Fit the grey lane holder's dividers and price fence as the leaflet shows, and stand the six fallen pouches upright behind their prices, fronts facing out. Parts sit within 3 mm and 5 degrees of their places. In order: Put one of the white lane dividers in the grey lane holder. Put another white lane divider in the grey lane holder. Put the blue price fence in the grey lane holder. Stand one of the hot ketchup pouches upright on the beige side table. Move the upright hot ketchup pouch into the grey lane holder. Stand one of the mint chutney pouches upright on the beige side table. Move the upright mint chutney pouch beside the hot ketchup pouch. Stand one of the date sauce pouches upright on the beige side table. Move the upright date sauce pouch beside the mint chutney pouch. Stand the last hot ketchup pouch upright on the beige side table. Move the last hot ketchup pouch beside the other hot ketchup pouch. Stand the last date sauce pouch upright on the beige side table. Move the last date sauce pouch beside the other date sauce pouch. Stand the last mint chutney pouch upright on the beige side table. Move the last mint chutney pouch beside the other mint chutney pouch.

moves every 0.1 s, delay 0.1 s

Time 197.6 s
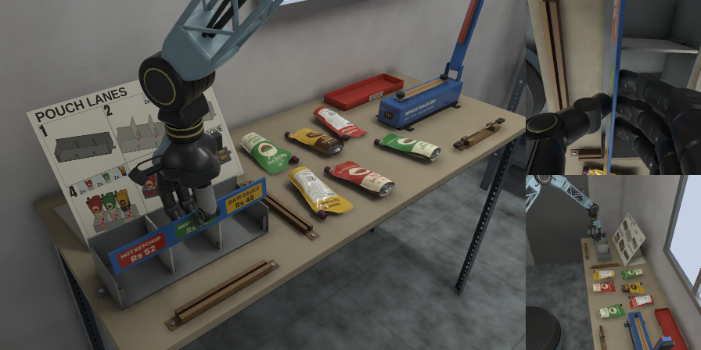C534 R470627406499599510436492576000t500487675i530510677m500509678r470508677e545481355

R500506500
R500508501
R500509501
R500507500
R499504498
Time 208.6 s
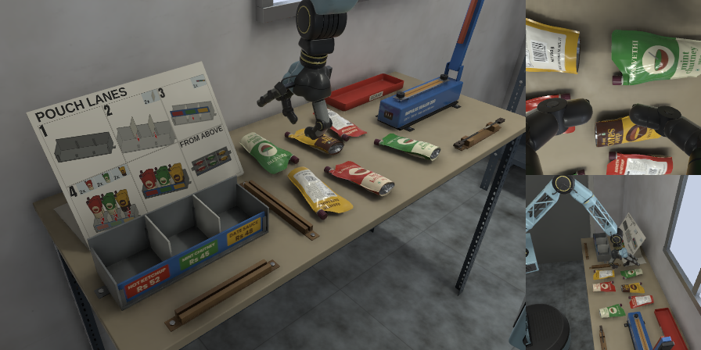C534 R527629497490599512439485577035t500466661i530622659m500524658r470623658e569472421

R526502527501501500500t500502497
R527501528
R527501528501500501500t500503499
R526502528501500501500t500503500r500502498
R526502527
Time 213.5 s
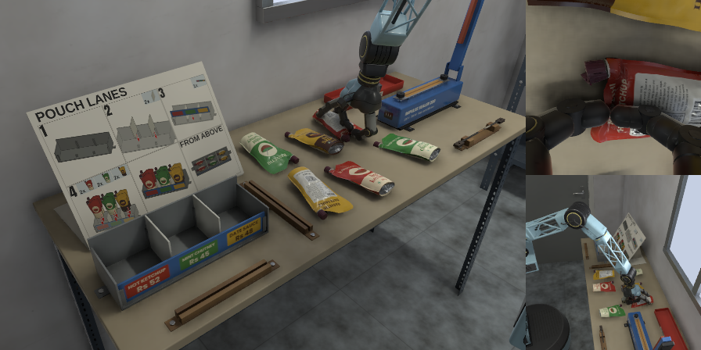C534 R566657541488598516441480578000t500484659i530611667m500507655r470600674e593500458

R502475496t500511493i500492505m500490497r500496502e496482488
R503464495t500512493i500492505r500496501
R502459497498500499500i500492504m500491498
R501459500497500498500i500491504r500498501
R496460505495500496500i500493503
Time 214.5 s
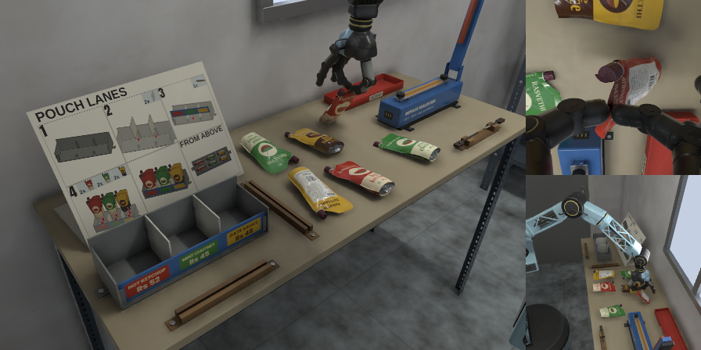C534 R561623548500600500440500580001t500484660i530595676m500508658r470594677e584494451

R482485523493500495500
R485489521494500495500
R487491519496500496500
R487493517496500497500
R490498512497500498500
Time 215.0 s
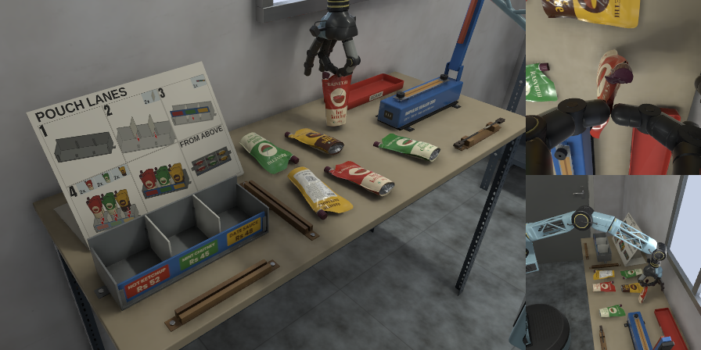C534 R553617559508599490440513579000t500485660i530595676m500508659r470594677e580515460

R494504507t500511493
R497508503
R499510501m500488493
R500509500m500488493
R500503500t500507496
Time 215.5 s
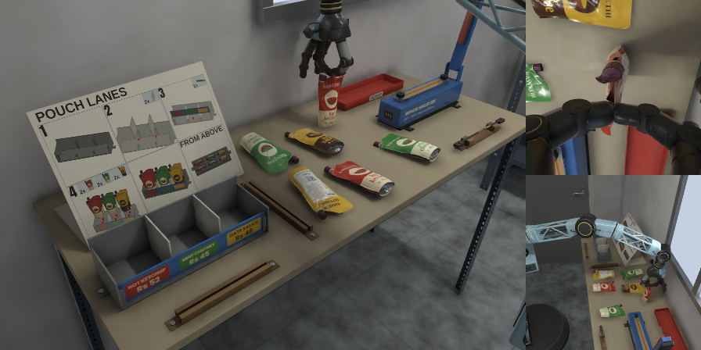C534 R551622561509599488440515579000t500489657i530595676m500507659r470594677e579522462

hold
hold
Rt500508496
hold
hold
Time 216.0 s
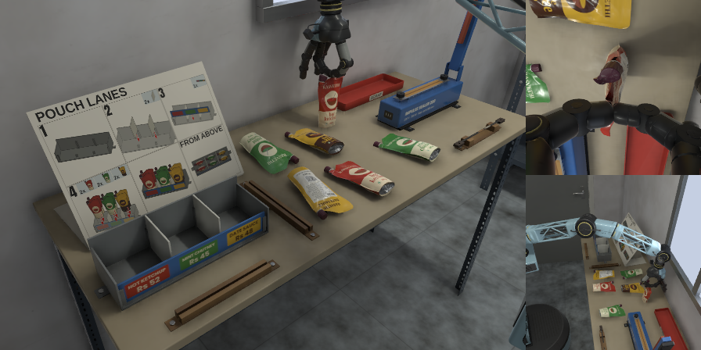C534 R551622561509599488440515579000t500489657i530595676m500507660r470594677e579522462

hold
R500500500
Rt500503497i500507497m500493495r500507496
Rt500494500i500516491m500504498r500517491
Rt500488500i500522487m500513500r500528482
Rt500487501m500515501
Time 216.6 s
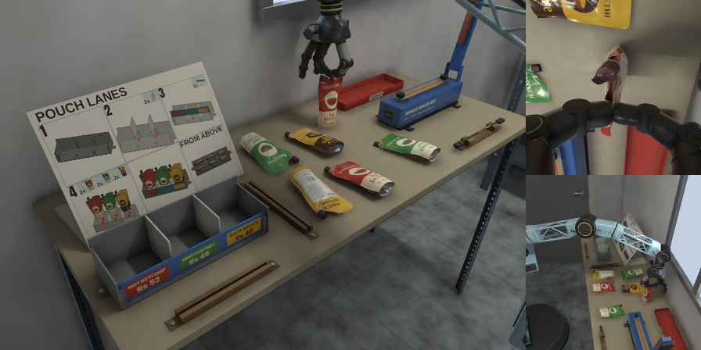C534 R551622561509599488440515579000t500488657i530604671m500509658r470605671e579522462

Rt500488501i500513491m500514502
Rt500494501i500510493m500506501r500506495
Rt500498500i500508494m500501500r500503497
hold
R500496500t500497500m500502500
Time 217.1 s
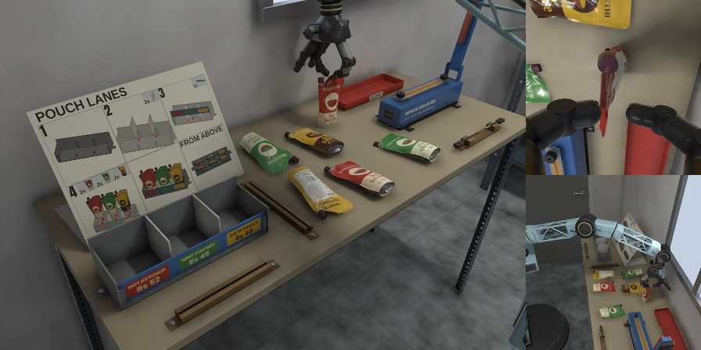C534 R551622561509599488440514579024t500476658i530624657m500523660r470624658e579522462

R500491500t500499500m500501500
R500485500t500496500m500504500r500503497
R500482499t500493500m500506500r500503497
R500481499t500491501m500509500
R500482500r500503497
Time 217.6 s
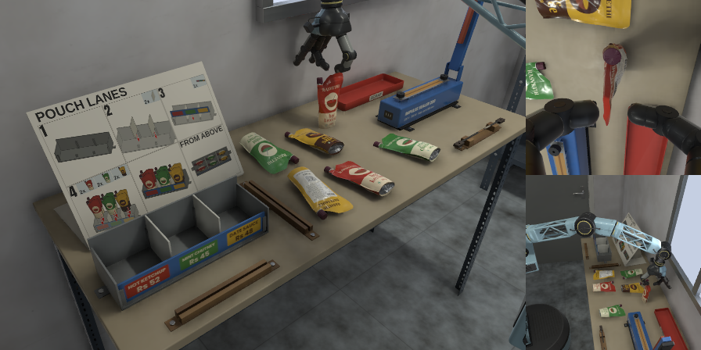C534 R551615561509599489440514579033t500471657i530625657m500527660r470620661e579518461

R500488500t500496500m500504500r500503497
Rt500498500r500503497
Rr500503497
Rr500503497
hold
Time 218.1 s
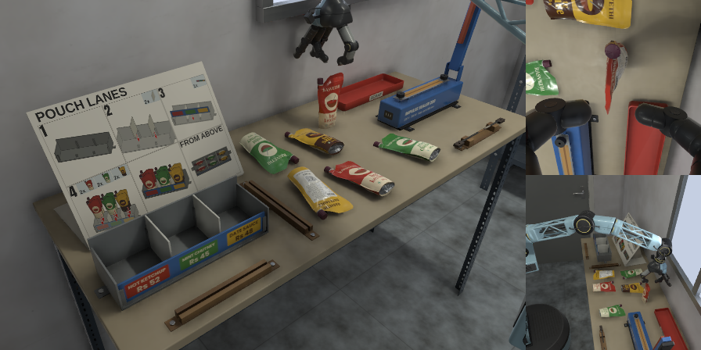C534 R551611561509599488440514579044t500465658i530625657m500532660r470617664e580517461

Rt500496504i500497502m500504504r500502498
Rt500484514i500488509m500518514r500499501
Rt500466520i500482513m500540519r500489507
Rt500451515i500476514m500550513r500480511
Rt500462507m500535505r500483509
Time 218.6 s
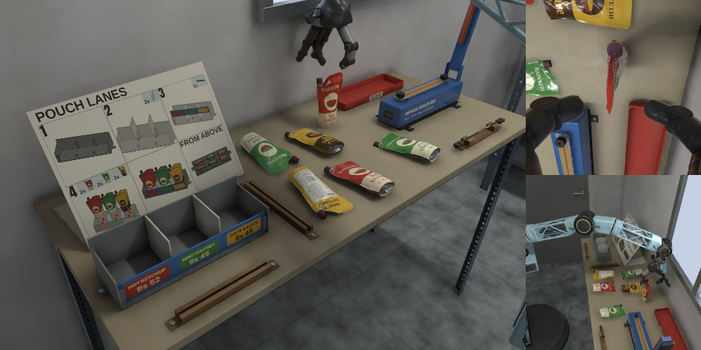C534 R551611561509599488440515579093t500444675i530607671m500560678r470609669e580517461

Rr500486506
Rt500487497i500494502m500508499
Rm500505499r500495502
hold
hold
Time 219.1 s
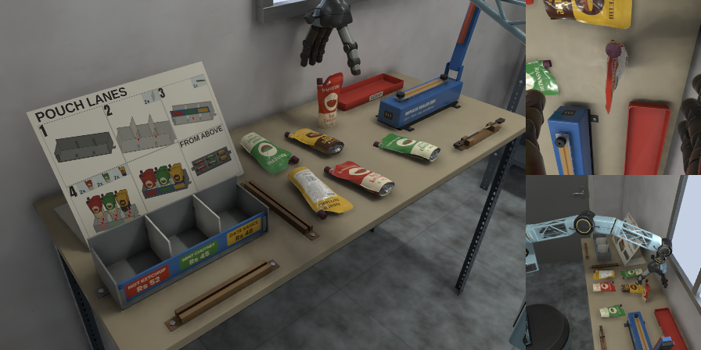C534 R551611561509599488440515579152t500410677i530592678m500590678r470592678e580517461

hold
R500500497503500502500t500501500i500498500m500499500r500499500
R499500494507501505500t500505500i500495500m500495500r500495500
R498499491510501507500t500508500i500492500m500492500r500492500
R498499490512500509500t500510500i500490500m500490500r500490500
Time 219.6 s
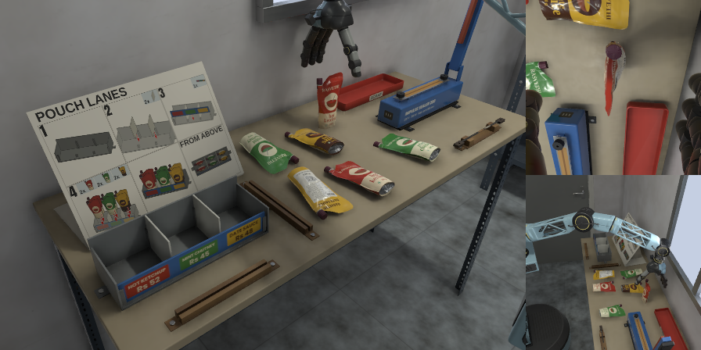C534 R551612559504600495441507580152t500410676i530587679m500587679r470587678e580505456

R498500490511500508500t500511500i500490500m500490500r500490500
R499499491509501507500t500509500i500489500m500489500r500490500
R498500494506501505500t500507499i500490499m500489499r500489499
R500500498503500502500t500506499i500490499m500490499r500490499
Rt500506500i500490500m500490500r500490500
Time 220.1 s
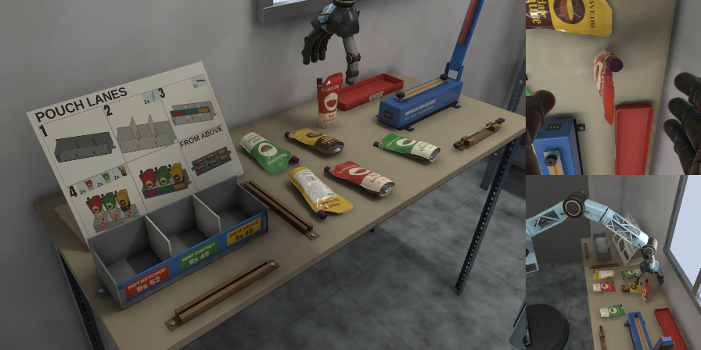C534 R549612556492599510441487580123t500424676i530570678m500570678r470570678e584491449

Rt500507500i500490500m500490500r500490500
Rt500508500i500489500m500489500r500489500
Rt500509500i500488500m500488500r500488500
Rt500510500i500488500m500488500r500488500
Rt500510500i500488500m500488500r500488500
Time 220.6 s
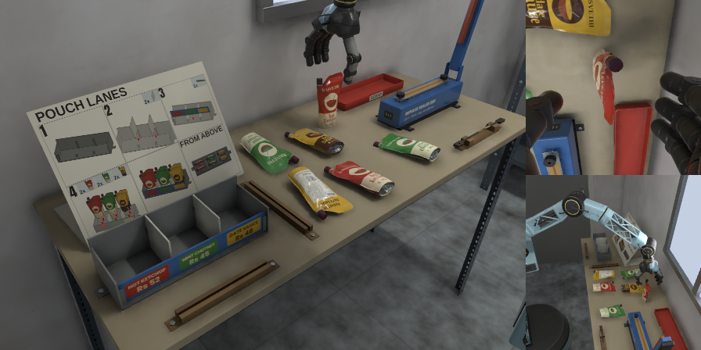C534 R549612556492599511441487580097t500434676i530554678m500554678r470555678e584491449

Rt500510500i500488500m500488500r500488500
Rt500510500i500488500m500488500r500488500
Rt500510500i500488500m500488500r500488500
Rt500510500i500495500m500495500r500495500
Rt500511500i500495500m500495500r500495500
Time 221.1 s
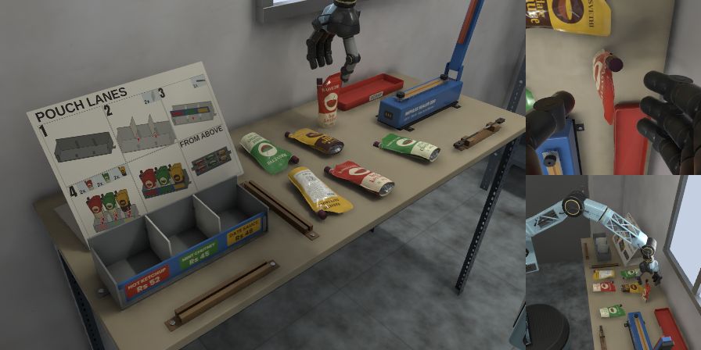C534 R550612556492599511441487580066t500447676i530537678m500537678r470537678e584491449

Rt500511500
Rt500512500
Rt500502500i500498500
Rt500505498i500496499m500496499r500496499
Rt500502500i500499500m500499500r500499500
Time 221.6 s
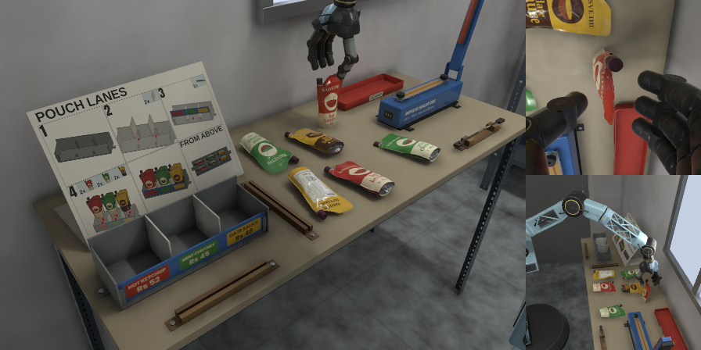C534 R550612556492599511441487580051t500459676i530533678m500533678r470534678e584491449

Rt500502500
Rt500506499i500498500m500498500r500498500
Rt500501500i500499500m500499500r500499500
Rt500504500i500498500m500498500r500498500
Rt500501500
Rt500507499i500497500m500497500r500497500
Rt500502500i500499500m500499500r500499500
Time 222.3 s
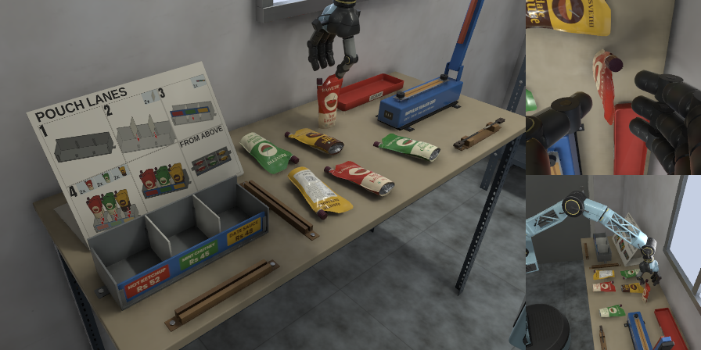C534 R549612556492599511441487580042t500465675i530530678m500530678r470531678e584491449

Rt500502500i500499500m500499500r500499500
Rt500505499i500496499m500497499r500497499
Rt500502500i500498500m500498500r500498500
Rt500501500i500499500m500499500r500499500
Rt500505499i500498500m500497500r500497500
Rt500501501i500500501m500500501r500500501
Rt500503500i500498500m500499500r500499500
Rt500499501i500501500m500501500r500501500
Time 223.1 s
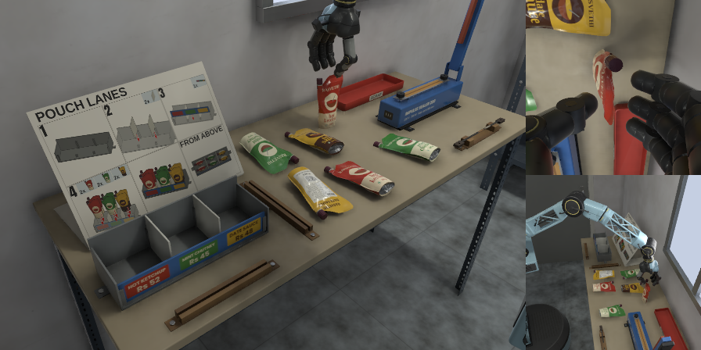C534 R550612556492599511441487580033t500471676i530527678m500527678r470528678e584491449

hold
Ri500501500
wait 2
R500507499500501500500m500501500r500501500
R499515498500502500500t500503499i500499500m500499500r500499500
R499520498500502500500t500501500m500499500
R500520498500502500500t500504500i500496500m500496500r500496500
R500517499i500496500m500496500r500496500
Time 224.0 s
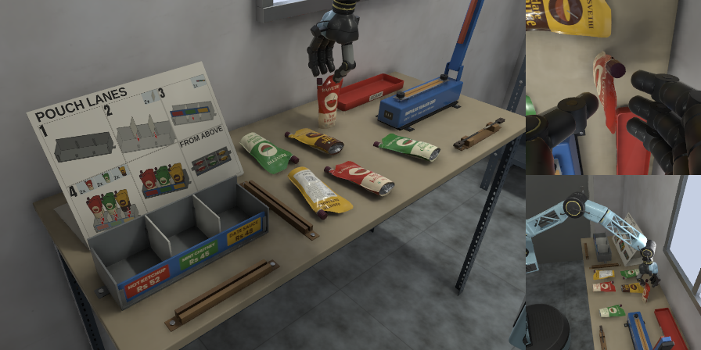C534 R549618555493599511443487581032t500472675i530527678m500527678r470527678e583494450

R500513500t500504500i500496500m500496500r500496500
R500508499t500504500i500496500m500496500r500496500
Rt500504500i500496500m500496500r500496500
Rt500504500i500496500m500496500r500496500
Rt500502500i500499500m500499500r500499500
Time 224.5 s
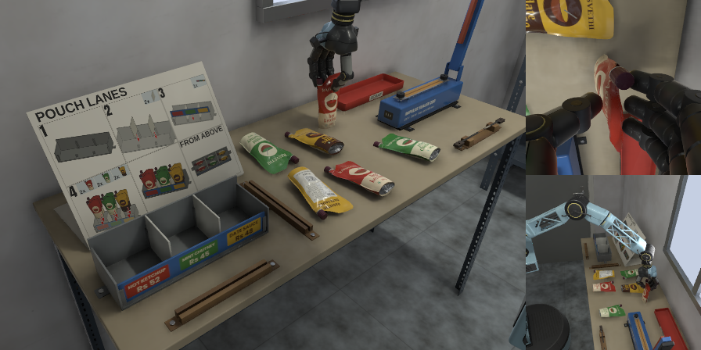C534 R549623555493599511444487582020t500477675i530521678m500521678r470521678e582495451

Rt500506498i500497499m500497499r500497499
Rt500501500i500498500m500498500r500498500
Rt500503501i500496501m500496501r500496501
Rt500502501i500497501m500497501r500497501
Rt500503501i500496500m500496500r500496500
Rt500504500i500494500m500494500r500494500
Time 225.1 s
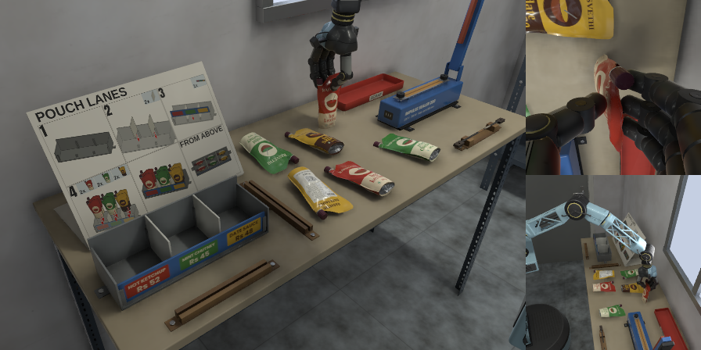C534 R549623555493599511444487582011t500482676i530516678m500516678r470517678e582495451

Rt500505500
Rt500505500i500495500m500495500r500495500
Rt500505500i500494500m500494500r500494500
Rt500505500i500494500m500494500r500494500
Rt500505500i500494500m500494500r500494500
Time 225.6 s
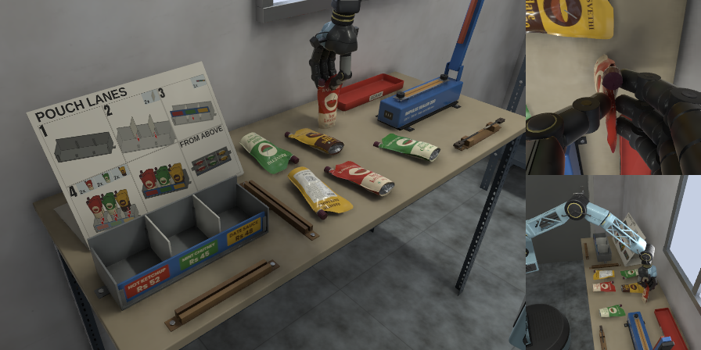C534 R549623555493599511444487582001t500486676i530510678m500511679r470510678e582495451

Rt500502500i500495500m500492499r500494500
Rt500508496i500496498m500493497r500496498
Rt500515494i500494497m500489495r500494497
Rt500519491i500492496m500487494r500492496
Rt500518492r500494497
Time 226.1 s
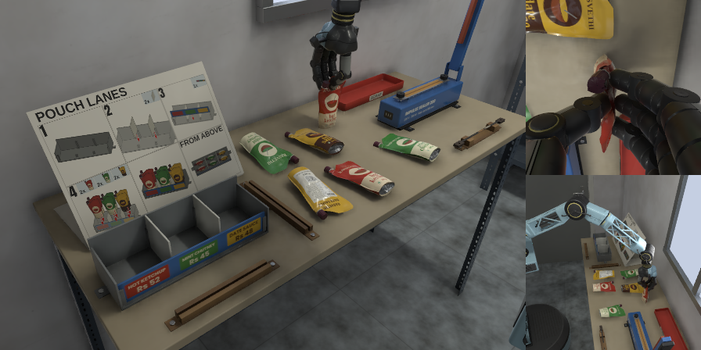C534 R549623555493599511444487582001t500488677i530502677m500511680r470503677e582495451

hold
Ri500498499
hold
hold
R500497500
R500493500
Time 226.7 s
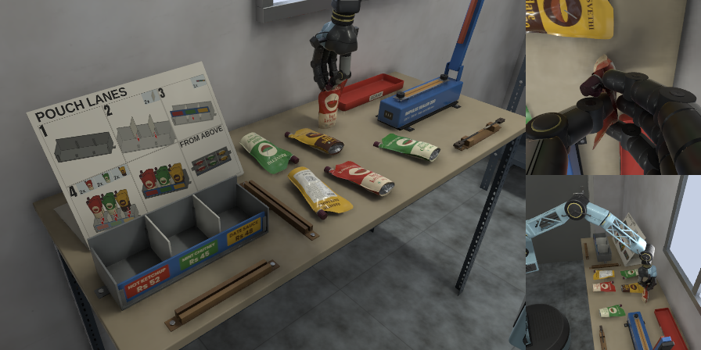C534 R549623555493599511444487582000t500490676i530497675m500513681r470499676e582495451

R498486498
R496480495
R492474489e495483485
R488472483
R482471475500500500500
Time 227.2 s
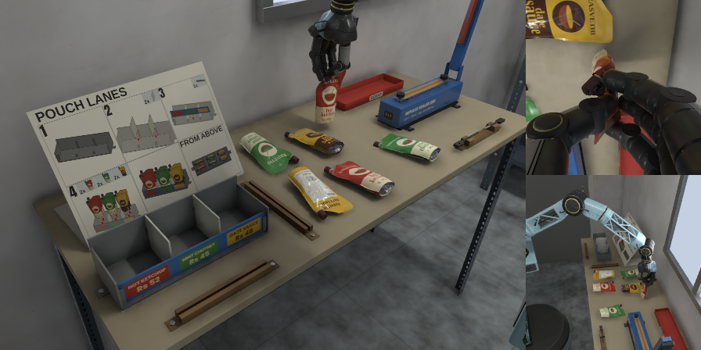C534 R546612551492599511444487582000t500494674i530498675m500516682r470499675e581488445

R478472469t500511495
R473475461501500501500
R468481455501499501500
R465485452
R464489450500499500500
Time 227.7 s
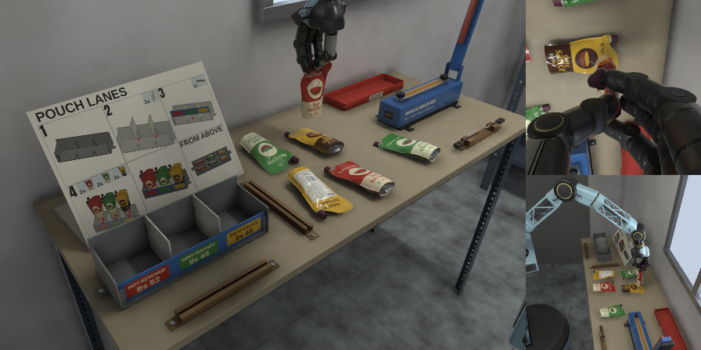C534 R531601530491599513443484581000t500496673i530498675m500517683r470499675e576473428

R464490449
R464490449500499500500
R464490449500499501500
R463491449500499501500
R463491449501499501500
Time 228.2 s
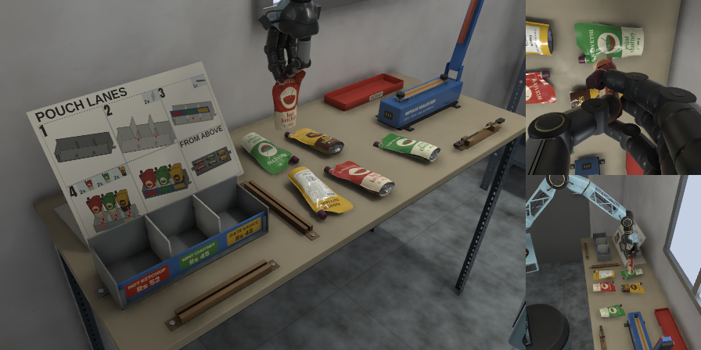C534 R512596503490598514442483580000t500496673i530497675m500517683r470499675e570463411

R463491449
R464493449500499500500
R464494449500498501500
R463495449
R463496449500499501500m500480492e486495469
